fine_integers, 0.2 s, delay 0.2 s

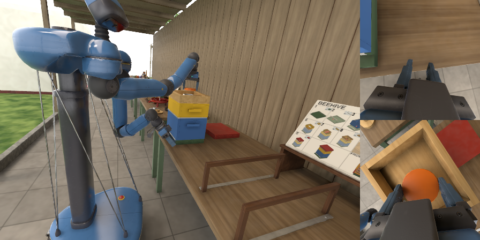R 565 297 1103, 11 41 -91, 96 -26 0, 86. L 419 25 781, 64 -8 -77, -13 -99 0, 36. Base. Camera 244 -929 1227, 20 94 -29, 98 -18 9
56476,29674,110320,-22537,-17183,-4970,8569,41911,2451,78063,29076,-1836,10542,3577,0,0,0

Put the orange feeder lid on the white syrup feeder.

55611,30387,109005,-22328,-17387,-4879,7592,41958,2394,78037,29084,-1842,10536,3577,1,-1,-1
